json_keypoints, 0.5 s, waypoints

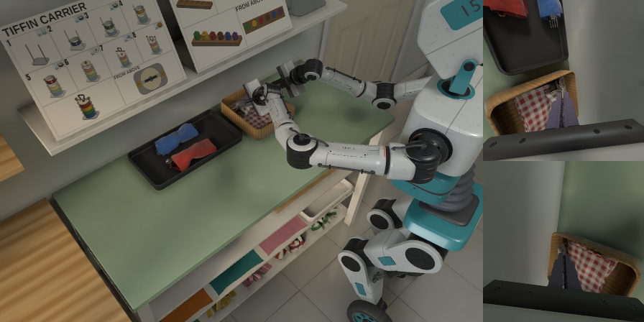R 713 -16 878, 72 0 -69, -69 13 -71, 4. L 738 107 879, 66 -30 -69, 68 -13 72, 4. Base. Camera -41 1124 1942, 41 -53 -74, -79 -62 0
{"right": {"points": [627.0, -15.8, 961.3, 721.8, -17.6, 886.8, 705.2, -14.4, 869.5]}, "left": {"points": [659.0, 143.7, 961.3, 746.7, 105.6, 887.7, 730.2, 108.8, 870.3]}, "base": [0.0, 0.0, 0.000]}

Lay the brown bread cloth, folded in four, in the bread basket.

{"right": {"points": [612.8, -12.8, 943.1, 692.7, -11.4, 853.0, 676.9, -8.4, 841.2]}, "left": {"points": [645.2, 147.4, 942.6, 718.2, 111.7, 853.7, 701.7, 114.8, 841.4]}, "base": [-0.3, 0.0, 0.000]}
